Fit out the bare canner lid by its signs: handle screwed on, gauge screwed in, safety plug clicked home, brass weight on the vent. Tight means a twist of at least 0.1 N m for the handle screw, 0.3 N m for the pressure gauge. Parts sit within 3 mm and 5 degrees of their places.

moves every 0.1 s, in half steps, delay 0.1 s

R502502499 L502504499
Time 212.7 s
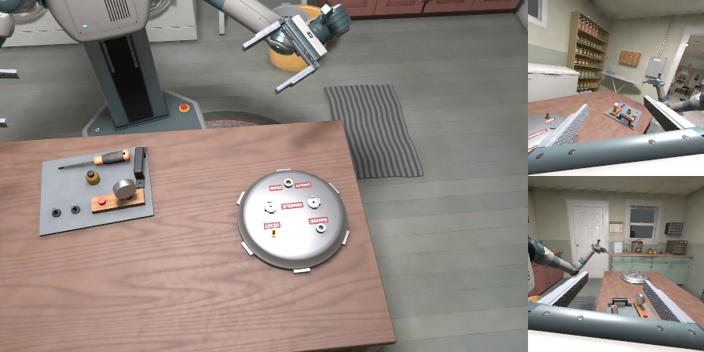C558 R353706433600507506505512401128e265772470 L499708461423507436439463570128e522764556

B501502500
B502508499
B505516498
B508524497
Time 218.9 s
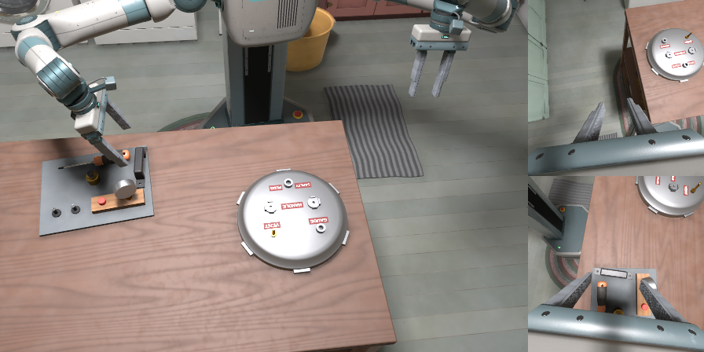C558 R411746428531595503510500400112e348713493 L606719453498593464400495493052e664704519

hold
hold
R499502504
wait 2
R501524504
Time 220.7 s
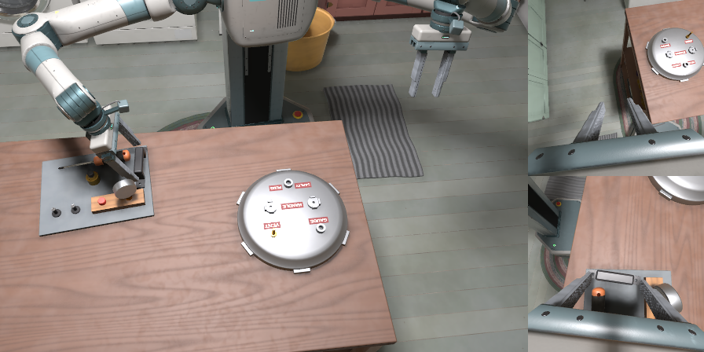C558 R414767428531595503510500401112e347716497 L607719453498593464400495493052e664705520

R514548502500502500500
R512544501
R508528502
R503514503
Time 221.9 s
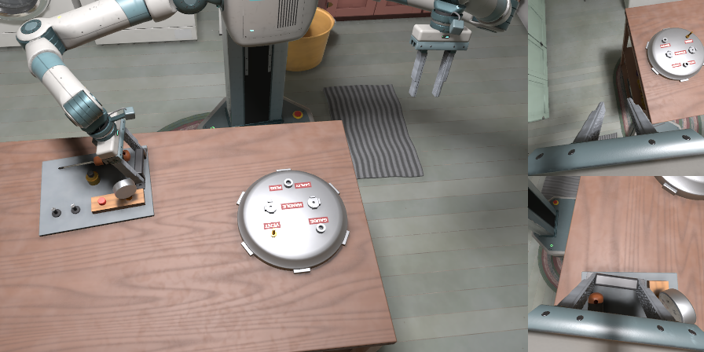C558 R416773428530595503509500400087e348720496 L607719453498593464400495493052e664705519

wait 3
R501488502
R504462501
R516424496499506502500e512512472
R531400494497512503500e526528449
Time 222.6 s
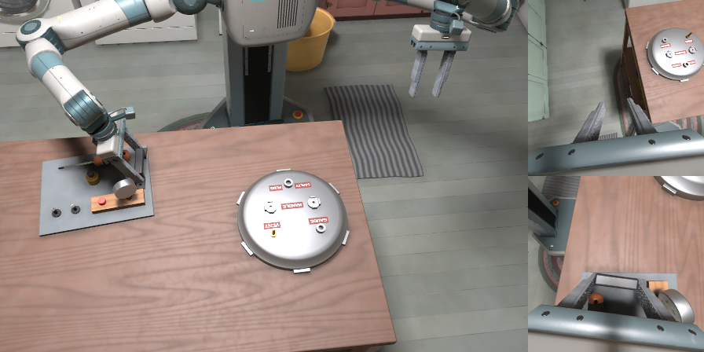C558 R416770428531595503509500400087e348720495 L607719453498593465400495493052e664705519

R556408486496524507500e544550423
R579430476495536511500e560556400
R603458466492546512500e573542385
R619478458491552512500e578518380
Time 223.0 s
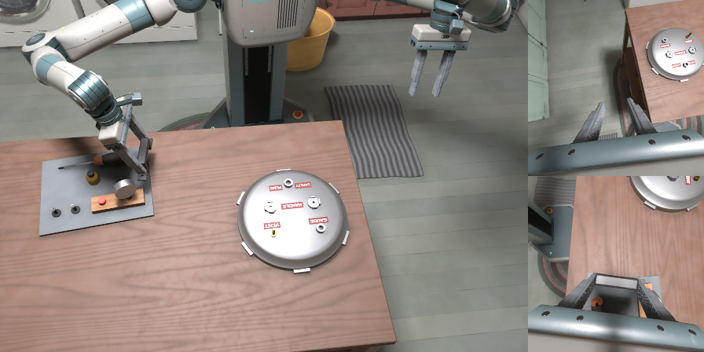C558 R424757426527596498497499400087e354726486 L607719453498593464400495493052e664705519

R630488456489556509500e580496381
R634490455488560507500e586480380
R634492455489560503500e591468384
R634494457489560501500e594458389
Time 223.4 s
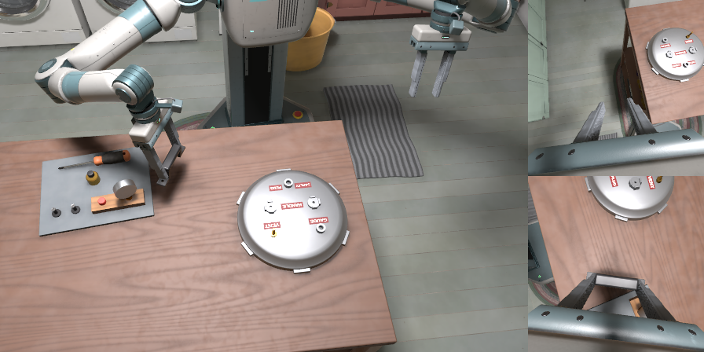C558 R447754417516597485463491408087e371726461 L607719453498593465400495493052e664705519

R634498457492558498500e601450395
R636500458493558496500e606440400
R634500457493558494500e612442408
R635500460494558492500e618446416
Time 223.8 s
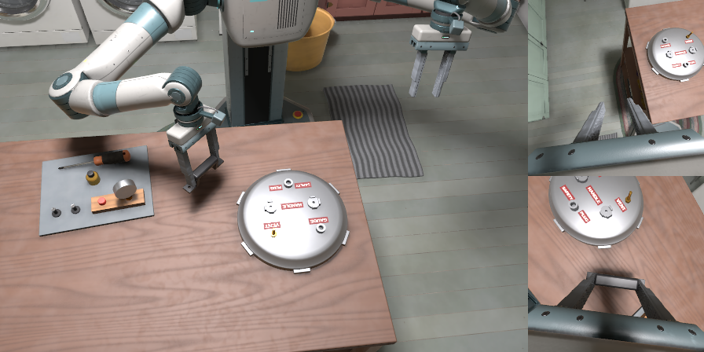C558 R469753410509597476434488426087e388717443 L607719453498593464400495493052e664705519

R635502460494558490500e626458424
R635504462497556489500e630460434
R635506462497556487500e634470443
R635506462498556485500e637482452
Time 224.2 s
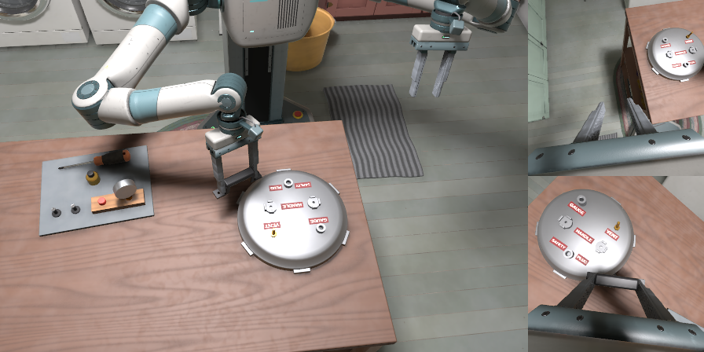C558 R492753403505596471413490452087e410710432 L607719453498593464400495493052e664705519

R635510462498554485500e639498461
R632518463500550485500e634506470
R612528468501538488500e613514481
R585536477500524492500e586520490
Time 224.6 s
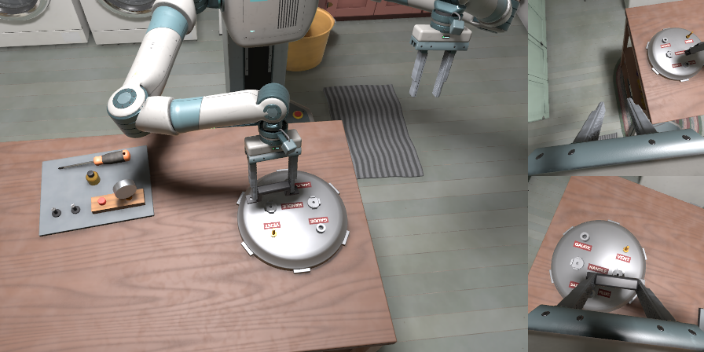C558 R515755396503595470402497480087e432710426 L607719453498593464400495493052e664705519

R549530486
hold
hold
hold
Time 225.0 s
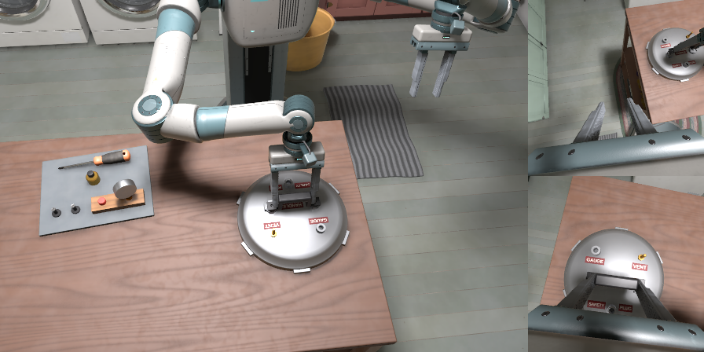C558 R523759393503595470401499488087e438713425 L607719453498593464400495493052e664704520

R499502502
hold
R499502504496500499500
R497502510487498494500
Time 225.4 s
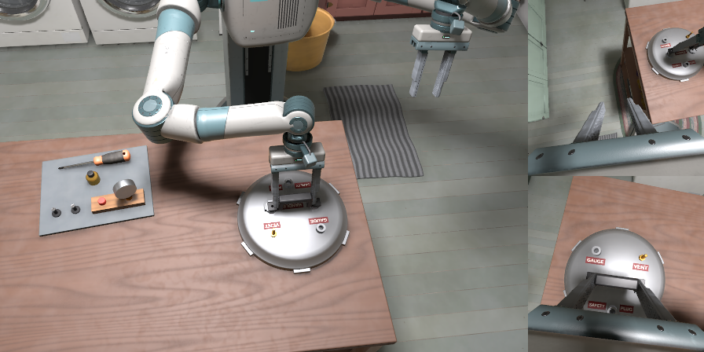C558 R524760393503595470401499487087e439713425 L607719453497593464400495493052e664704520

R496504514477498492500
R496506514472498490500
R497508512473498491500
R497510510481500493500
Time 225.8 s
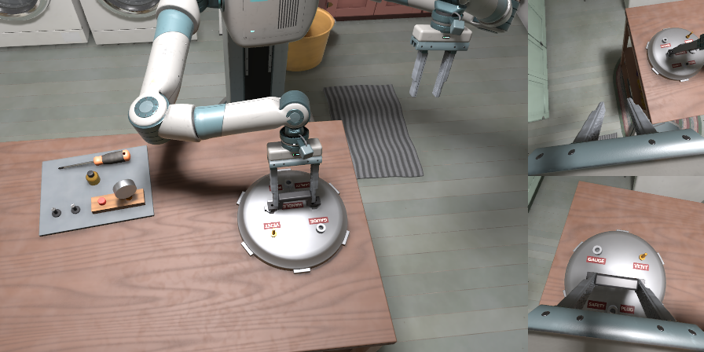C558 R523760395508590458401502486087e434715426 L607719453497593464400495493052e664704520

R497510505
R495506503
R494502500
R492500500
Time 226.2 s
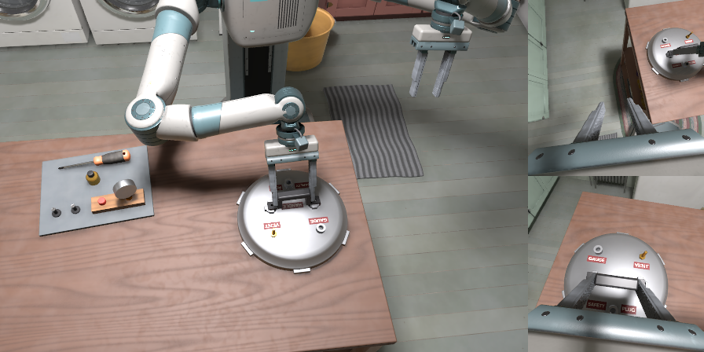C558 R523762396510588453401503486087e433717426 L607719453497593464400495493052e664705520

R492502500499500502500
R496504501499500504500
R498504501498500506500
R499504504
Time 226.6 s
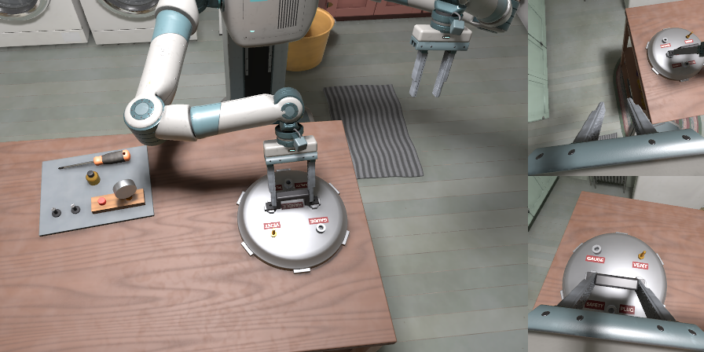C558 R522762396508588452401502486087e433717426 L607719453497593464400495493052e664704520

R498502506
R498502508499500502500
R498502506506500502500
R499502502516500502500
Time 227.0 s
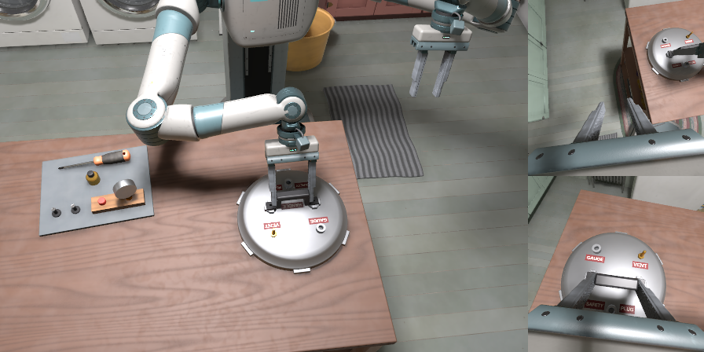C558 R522762396507587452401500487087e434717426 L607719453497593464400495493052e664704520

R501504498526500503500
R499504496530500504500
R500506494526500503500
R500506494
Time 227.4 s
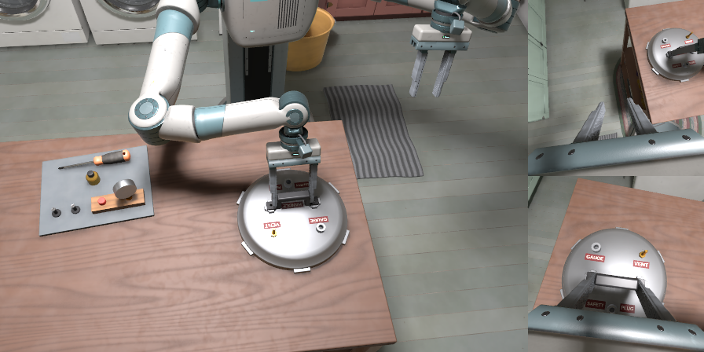C558 R523763396505594465401500487087e437715426 L607719453498593464400495493052e664704520

R501506496
R501506498500500500500
hold
R498506499
hold
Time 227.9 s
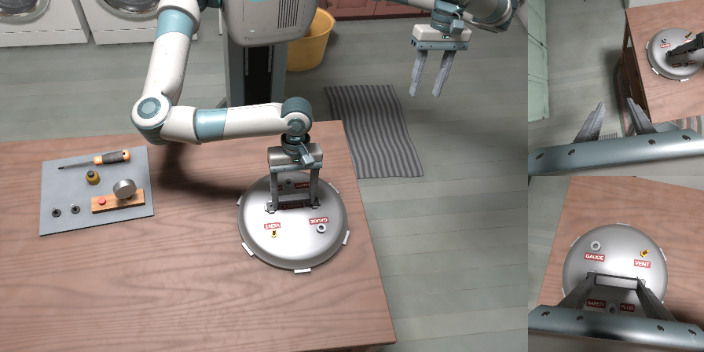C558 R523763395504595470401500487087e437715426 L607719453497593464400495493052e664705520

hold
R498506499500500500517
hold
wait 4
R496482501
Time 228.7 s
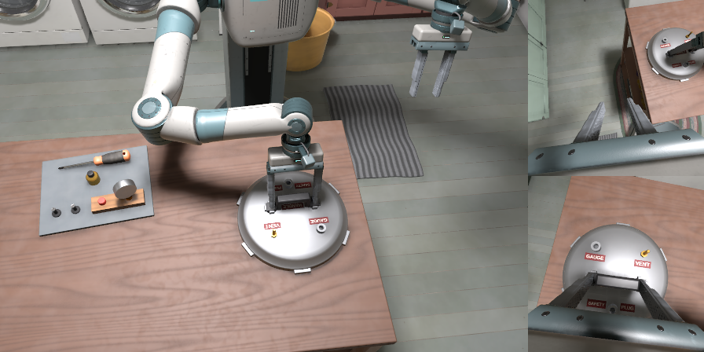C558 R523763395504595470401500487104e438715426 L607719453497593464400495493052e664705520

R492458500499498502500
R463440498497490503500
R430438500498478508500
R393454498497468510500
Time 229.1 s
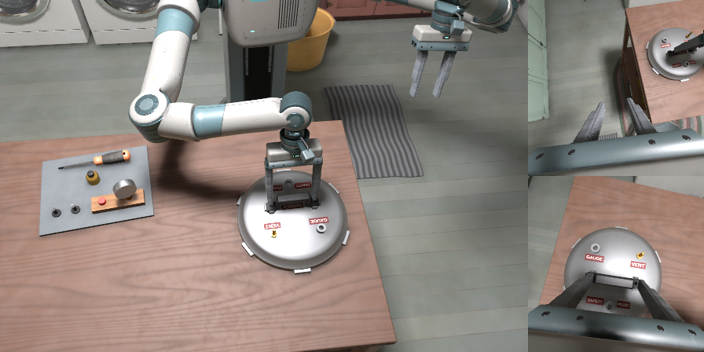C558 R519755395504595469402498481105e434710426 L607719453497593464400494493052e664704520

R369474496498464514460
R358490495498460516460
R354498496500460516460
R358498497500458515462
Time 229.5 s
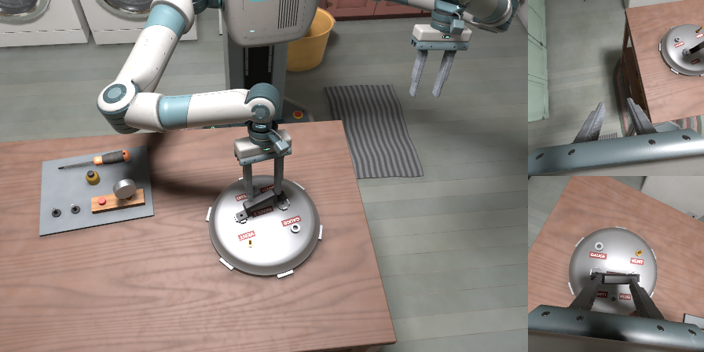C558 R497751394503595469409490460053e414707430 L607719453497593464400495493052e664705520

R360496497502458515500
R359498499502458515500
R359500499504458516500
R359500499504456516500
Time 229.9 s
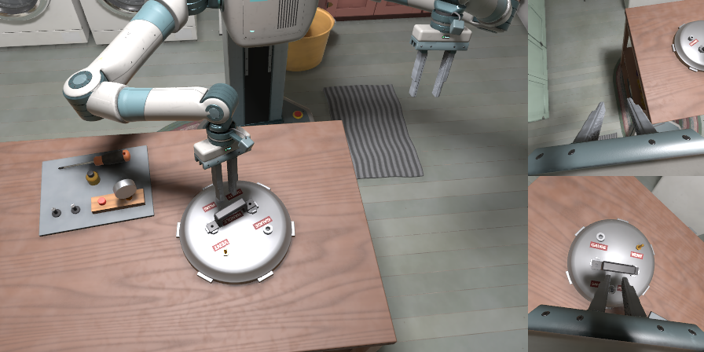C558 R474751393502596471422483439026e393706439 L607719453497593464400495493052e664705520

R360500497505456514500
R361500500507456514500e407484568 Le497498495
R361502500507458514500
R361502500509458513500
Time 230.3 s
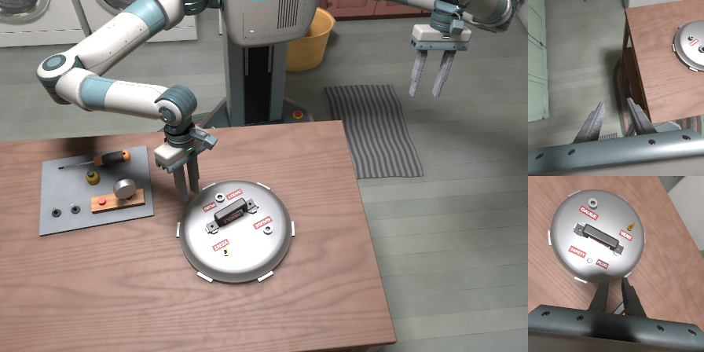C558 R450751393502597474442480421026e377704451 L607719453497593464400495493052e664704520

R359502499509458511500
R359504499511456511500
R361504502511456511500
R361504502514456510500
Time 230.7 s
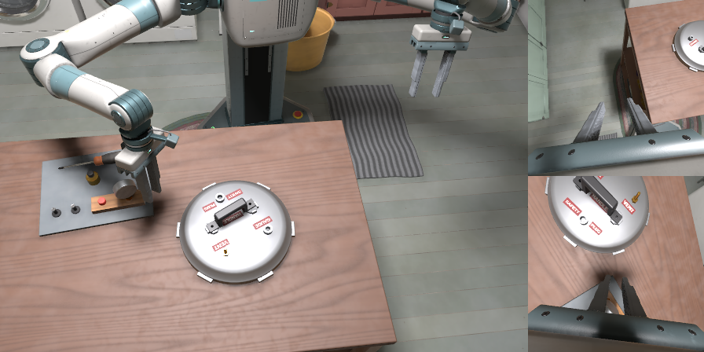C558 R427751393501598481464482408026e365704463 L607719453498593464400495493052e664704520

R363504502514456508500
R363506502516456509500
R363510502517456507500
R365520503517456507500
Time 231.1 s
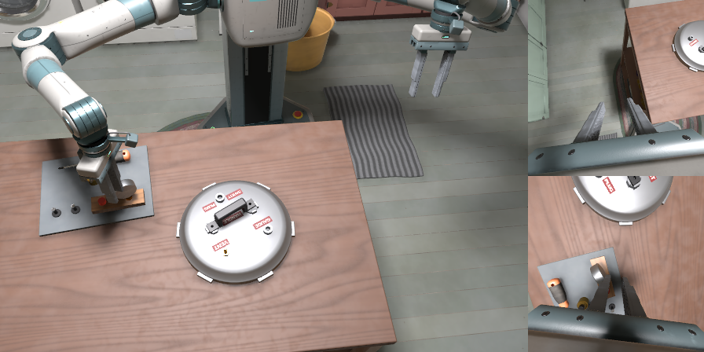C558 R407752393501599489486489402026e361703469 L607719453498593464400495493052e664704520

R369534502515460504500
R382558501512466503500
R398578501510474503500
R425582502505482503500
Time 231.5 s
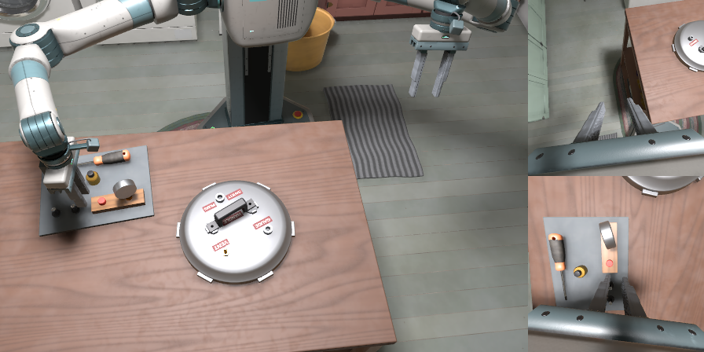C558 R383760393501600499510498401026e357705474 L607719453498593464400495493052e664704520

R452572502
R475546501
hold
hold
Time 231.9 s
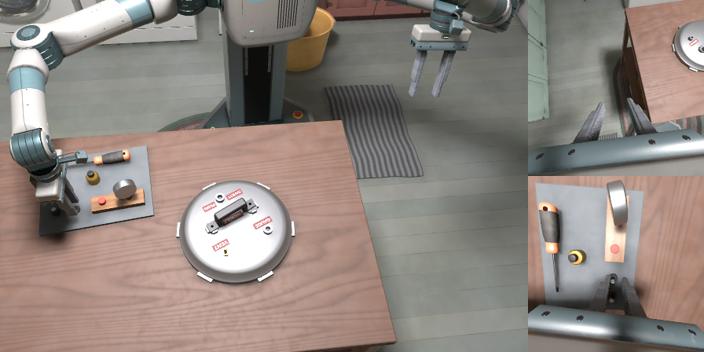C558 R377769393500600500514500401026e356707476 L607719453498593464400495493052e664704520

R501502502500500500500
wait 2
R501476502e502484494
R503448503e504482493
R508412502498502499500e505476489
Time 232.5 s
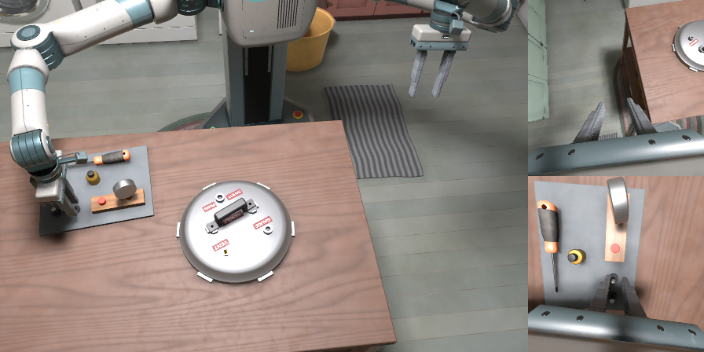C558 R377768393500600500514500401026e356705475 L607719453498593464400495493052e664705520

R518390501496506501540e506474485
R544388499491514502540e510472484
R571398496487524503540
R597430495481532501540
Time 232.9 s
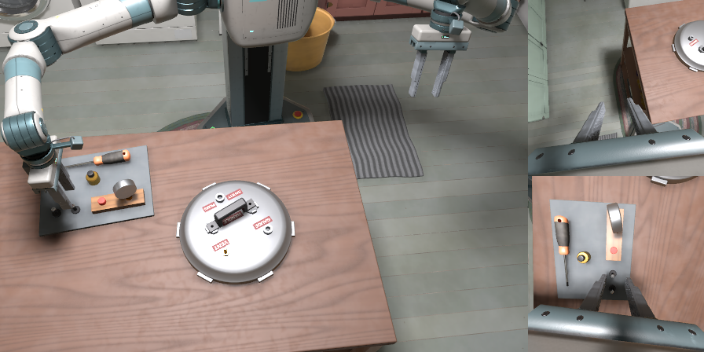C558 R381751392500600497509497400069e357701474 L607719453498593464400495493052e664705519

R611458495480538499540
R621480495478540496514
R626490495479540492500
R630494496482542491500
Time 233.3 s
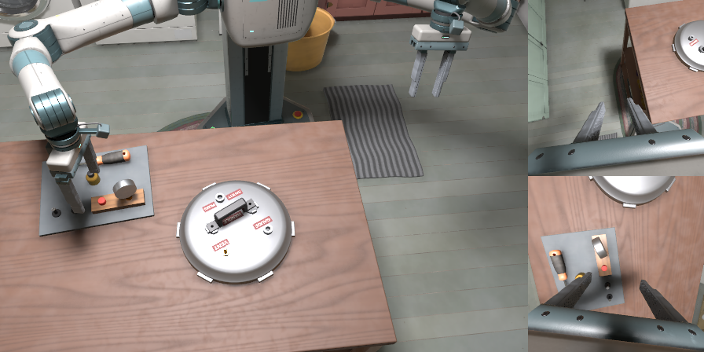C558 R399743391498599485488485402112e359701471 L607719453498593464400495493052e664705519

R633496497483542487500
R635498497486544484500e541500449
R637500498488544482500e546498446
R637500498491542479500
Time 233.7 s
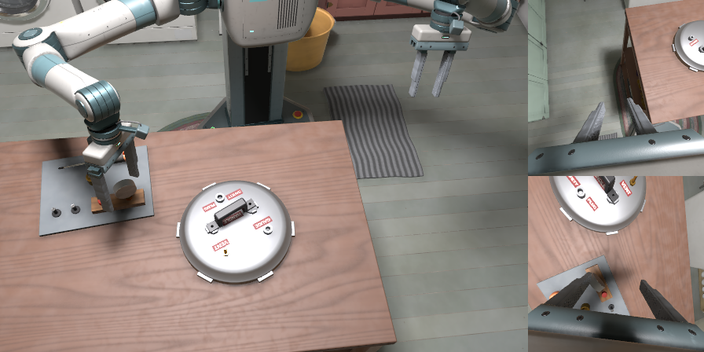C558 R422743390499597476463477410112e365701463 L607719453498593464400495493052e664704520

R639502500494542478500
R637502500496542476500
R637504500500540475500
R634506501503540474500
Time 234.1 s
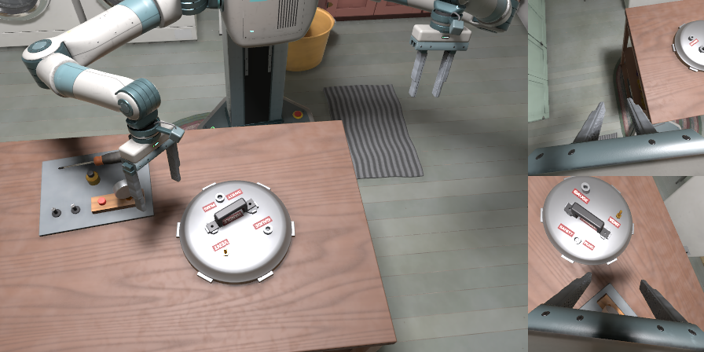C558 R442743389504596472442479421112e372702455 L607719453498593464400495493052e664705520

R634506501505538474500
R634510503507538473500e576506442
R630510502509536475500
R609514503507526481500
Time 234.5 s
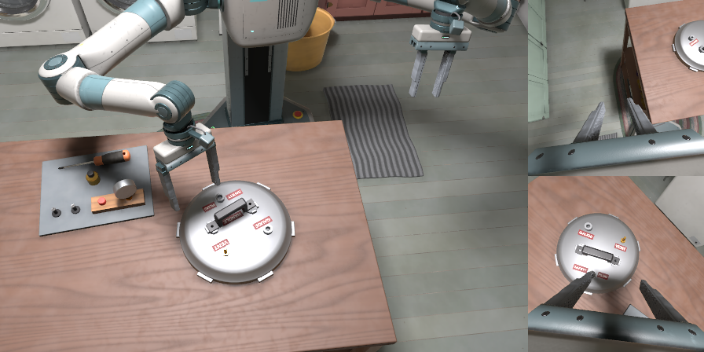C558 R467744389513595473422493438112e387704443 L607719453498593464400495493052e664705519

R584514502503514488500
R551512501
R524508502
hold
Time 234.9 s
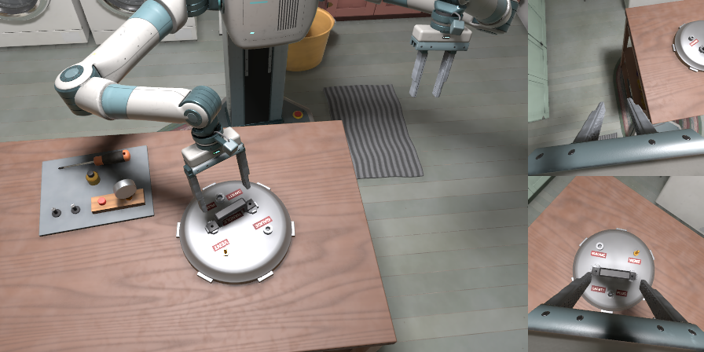C558 R481746389516595474416499445112e394705439 L607719453498593464400495493052e664705519

hold
hold
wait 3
R498500499
hold
